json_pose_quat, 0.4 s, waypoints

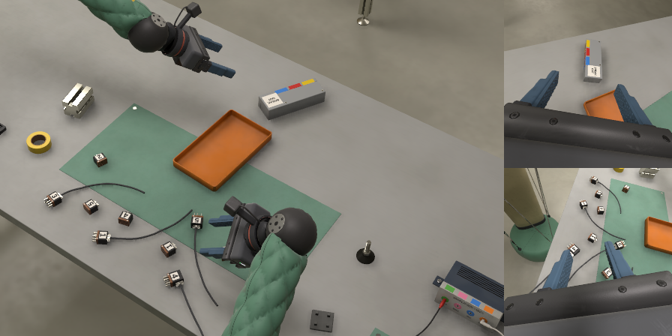R 671 117 166, -64 45 -62, 34 89 30, 51. L 729 619 171, 79 18 -59, 24 -97 2, 87. Camera 624 -782 1411, 9 65 -76, 99 -10 3
{"right": {"position": [0.671, 0.117, 0.166], "rotation": [0.382, -0.101, -0.894, -0.211], "gripper": 0.051}, "left": {"position": [0.729, 0.619, 0.171], "rotation": [0.046, -0.883, -0.113, -0.453], "gripper": 0.087}}

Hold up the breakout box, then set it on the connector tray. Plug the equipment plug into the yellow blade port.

{"right": {"position": [0.642, 0.148, 0.109], "rotation": [0.333, 0.056, -0.940, -0.051]}, "left": {"position": [0.813, 0.602, 0.121], "rotation": [0.050, -0.921, -0.152, -0.354], "gripper": 0.084}}
